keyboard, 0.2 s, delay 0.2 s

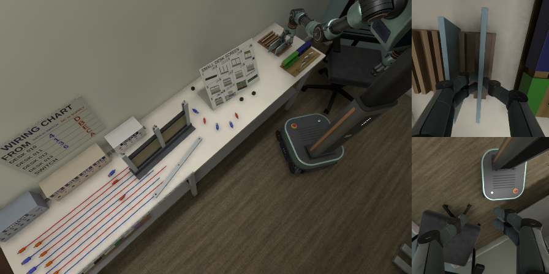R 1133 1187 1037, -3 100 -6, -98 -4 -21, 45, tips 0 -31 145, 12 30 146, -12 30 146. L 566 1208 1338, -3 100 4, 68 5 -73, 2, tips 0 10 145, 12 -9 146, -12 -9 146. Base. Camera 1271, 0 90 44, 100 0 0

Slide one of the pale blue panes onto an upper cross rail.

L> r5 x2
